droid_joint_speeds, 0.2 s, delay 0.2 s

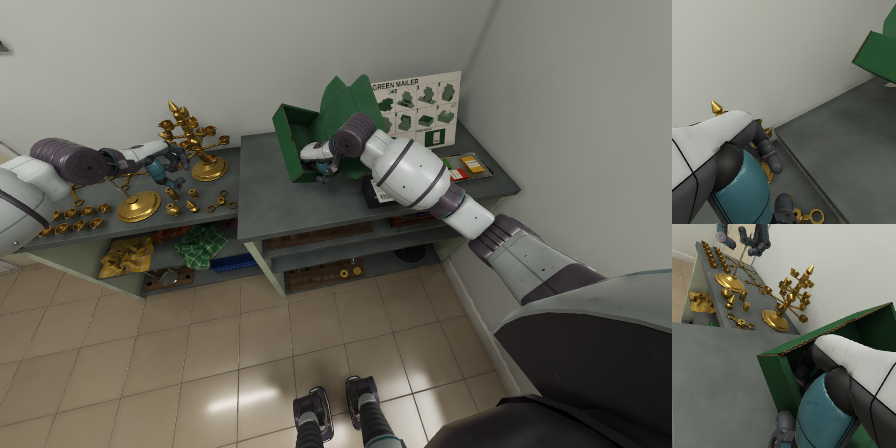R joints 51 35 -40 106 47 -67 3, 708 -83 141, 9 4 -100, 74 66 9, 5, tips 25 39 131, 26 81 135, 9 47 91. L joints 75 65 -70 99 72 -35 26, 759 315 196, 11 -29 -95, -96 22 -18, 16, tips 24 -33 133, 26 -83 135, 9 -55 93. Torso joints 530. Base. Camera 145 -16 694, 54 -14 -83, -24 -97 0

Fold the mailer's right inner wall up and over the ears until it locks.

[-0.09, -0.06, 0.07, 0.11, -0.46, -0.34, 0.68, 0.92, -0.002, -0.009, 0.005, 0.000, 0.000, 0.000, -0.001, 0.010, 0.003, 0.00, 0.01, 0.00, 0.00, 0.01, 0.01, -0.01, 0.87, 0.000, 0.000, 0.000, 0.000, 0.000, 0.000, 0.000, 0.000, 0.000, 0.000, 0.000, 0.000, 0.00]
